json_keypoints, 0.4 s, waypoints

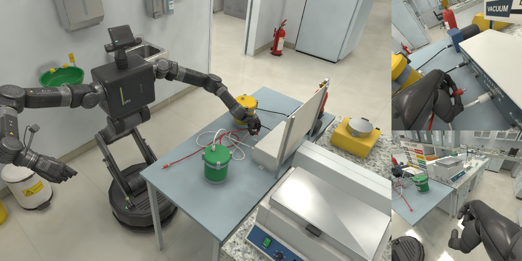R 400 -472 310, -18 49 -85, 94 34 0, 15, tips 18 26 107, 17 68 108, 6 44 75, -10 40 66, -21 39 59. L 555 494 53, 31 1 -95, 6 -100 1, 2, tips 19 -34 105, 18 -57 108, 7 -45 62, -10 -44 55, -22 -42 50. Base. Camera 1261 -587 1126, -58 50 -64, 66 75 0
{"right": {"points": [421.6, -531.0, 412.3, 383.2, -477.8, 310.3, 416.2, -465.8, 310.2], "thumb": [17.5, 25.9, 106.7], "index": [17.2, 68.5, 108.2], "middle": [6.4, 43.6, 74.8], "ring": [-9.8, 40.1, 66.2], "little": [-21.3, 39.0, 59.4]}, "left": {"points": [518.2, 492.3, 166.8, 556.0, 483.2, 52.7, 554.6, 504.8, 52.6], "thumb": [18.7, -34.5, 105.4], "index": [18.4, -57.4, 107.8], "middle": [6.6, -44.8, 62.4], "ring": [-9.8, -43.6, 55.2], "little": [-21.7, -41.8, 50.2]}, "base": [0.0, 0.0, 0.000]}

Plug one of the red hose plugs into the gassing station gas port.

{"right": {"points": [421.2, -530.7, 412.2, 382.8, -477.5, 310.2, 416.0, -465.4, 310.1], "thumb": [17.4, 26.1, 106.6], "index": [17.2, 68.4, 108.2], "middle": [6.4, 43.6, 74.7], "ring": [-9.8, 40.1, 66.0], "little": [-20.7, 39.1, 59.1]}, "left": {"points": [536.3, 530.6, 141.7, 574.8, 524.3, 27.8, 572.9, 544.2, 27.8], "thumb": [20.9, -53.1, 94.5], "index": [23.4, -37.6, 93.6], "ring": [-9.7, -43.1, 55.3], "little": [-21.4, -41.8, 50.3]}, "base": [0.0, -0.2, 0.000]}
